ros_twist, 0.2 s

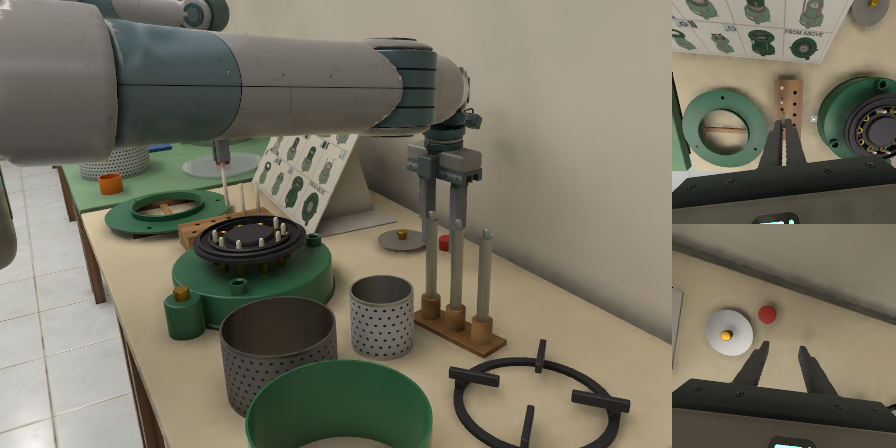R 776 -43 845, 0 0 -100, 0 -100 0, 54. L 551 326 972, 0 0 -100, 0 -100 0, 7. Base. Camera 58 -743 1274, 54 76 -37, 81 -59 -5

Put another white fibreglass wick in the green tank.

right_twist: {linear: {x: 0.000, y: 0.000, z: 0.000}, angular: {x: 0.00, y: 0.00, z: 0.00}}
right_gripper: {position: 0.054}
left_twist: {linear: {x: -0.086, y: -0.158, z: 0.083}, angular: {x: 0.00, y: 0.00, z: 0.00}}
left_gripper: {position: 0.000}
cmd_vel: {linear: {x: 0.000, y: 0.000}, angular: {z: 0.00}}
